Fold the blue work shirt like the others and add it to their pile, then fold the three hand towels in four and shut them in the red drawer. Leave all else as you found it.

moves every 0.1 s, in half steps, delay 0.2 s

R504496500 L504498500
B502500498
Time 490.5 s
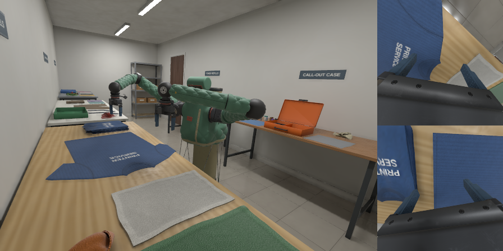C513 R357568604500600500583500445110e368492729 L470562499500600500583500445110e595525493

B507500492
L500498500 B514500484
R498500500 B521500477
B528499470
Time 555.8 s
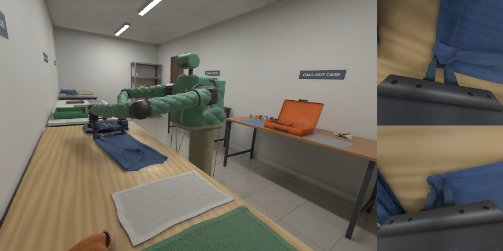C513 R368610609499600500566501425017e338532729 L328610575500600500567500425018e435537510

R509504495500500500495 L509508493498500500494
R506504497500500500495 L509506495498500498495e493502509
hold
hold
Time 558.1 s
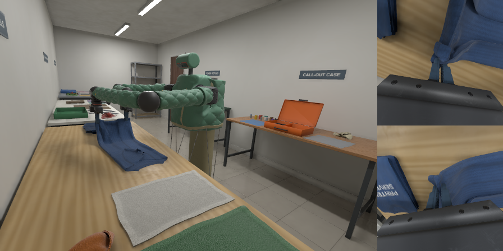C513 R381575595490599511565514426008e330520700 L342575560491599510565514426006e454522487

R542458456506500505500e496470413 L542458456506500505500e550496463
R542460456505500507500e500442418 L542460456506500505500e547496468
R540462460506500505500e506442420 L540462460506500505500e543498470
R538466461506500505500e507448428 L538466463506500505500
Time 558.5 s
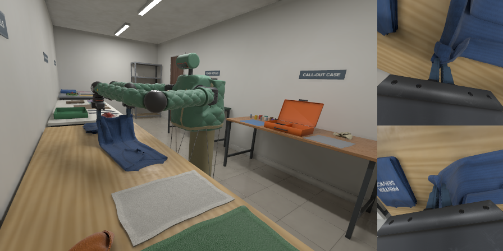C513 R389566586487598514565519426008e328513682 L349566551487598514565519426006e465520478

R529472471e509452447 L529472471
R520480482502500502500e509458465 L520480482502500502500
R511490493 L509490493
hold
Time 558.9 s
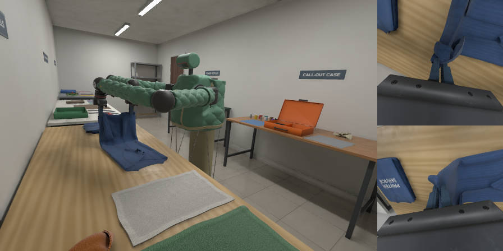C513 R396559577484597518564524427008e330499668 L356559543484597518564524427006e475518472

hold
hold
hold
L504496500
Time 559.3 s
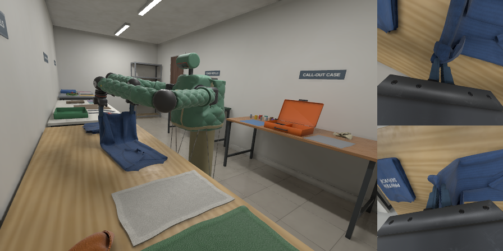C513 R397558577484597518564524427008e330496666 L357558542484597518564524427006e476518471

hold
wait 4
R509494491502500502500 L511496493502500500500
R518492482 L520492482
R533488465504500502500 L533488465504500504500
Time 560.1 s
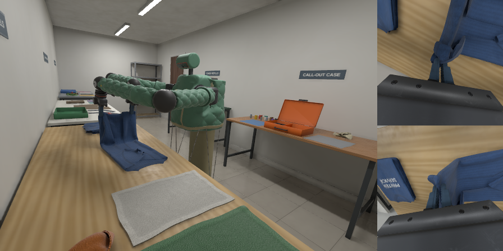C513 R397558577484597518564524427008e330496666 L357558542484597518564524427006e476518471

R547486452506500505500e520468416 L545484454506500505500
R553484445505500507500e531440407 L551482445506500505500
R552482443505500507500e533450409 L553482445506500505500
R551482447506500505500e531478410 L553484447506500505500
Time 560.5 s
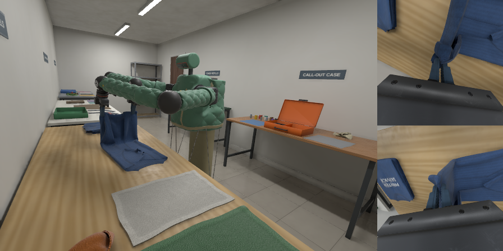C513 R402556570482596521563528428008e333492654 L363556535482596520564527428006e485519467

R551486445506500505500e535484407 L551486445506500505500
R551490445504500504500e544458414 L549490444506500505500
R551496445504500504500e550454414 L551494445506500505500
R551500447504500504500e546478418 L553498447504500504500
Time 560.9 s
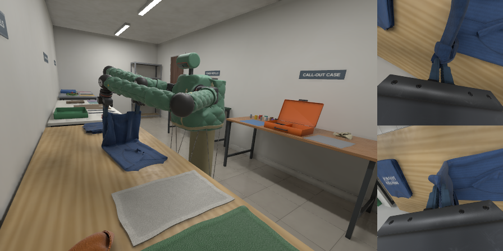C513 R413553558478594525562533429008e340483635 L374553523479595524563532429006e500520460

R551506447504500502500e542504418 L551504447504500504500
R549508444504500502500 L549510446504500502500
R549508444502500502500 L549510446504500502500
R551512447502500504500 L549512446504500502500e563518492
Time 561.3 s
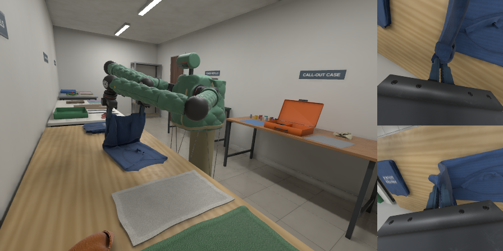C513 R423554547475593528561537430008e351475617 L384553512476593527562536430006e516523456

R551514449502500504500 L551512447504500502500e567514492
R549520450504500502500 L549516450504500502500
R545526452504500502500 L547524450504500502500
R543530452 L543530452502500502500
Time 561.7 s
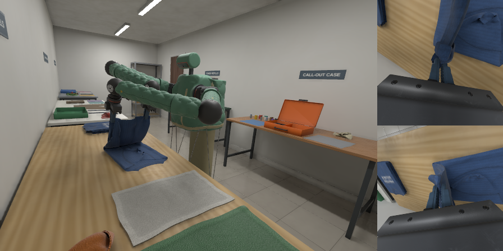C513 R433556535473592530560540431008e361477601 L394556500474592530561540431006e531525454

R545534452502500502500e550528434 L545536452502500502500
R543538454502500502500 L545536454504500504500
R545538454502500504500 L545538454
R540542456502500504500 L542542458502500502500
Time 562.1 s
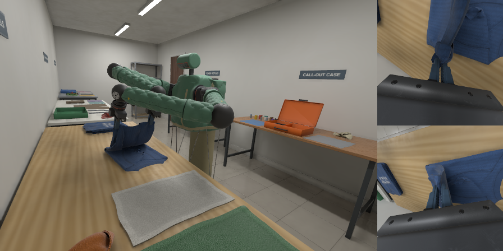C513 R444564522472590533559543432008e371482587 L405564488472590532560543432006e544529454

R538546459502500502500 L538546459502500502500
R533552465502500502500 L534550463504500502500e538518506
R531556467502500502500 L529554467504500502500
R529560471504498502500 L529558471502500504500
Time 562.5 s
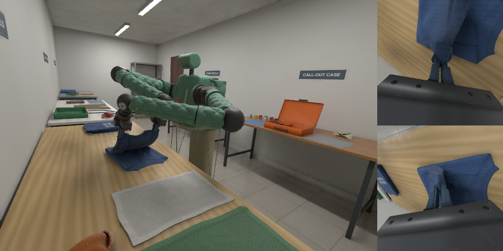C513 R452572513470589535558546433007e381488576 L413572479470589534559545433006e556534455

R527562472502498504500e550550457 L529562473502500504490
R527564474502500504500e550546461 L527564474
R522564476 L524564476502500500500
R518564480 L520564482
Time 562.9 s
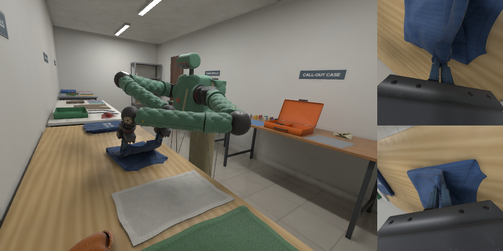C513 R459587505467587537557549435007e391497567 L420586471468587536557549434006e564537456

R513562485 L513562485
R511546493 L509546491500498502500
R506528497 L506528497
R504512498 L504510500
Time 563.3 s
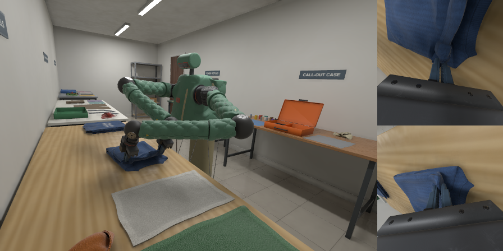C513 R464601500467586538557550435007e397507562 L425601466468587537557550435005e568542458

hold
R500496502500500500500
L500496502
hold
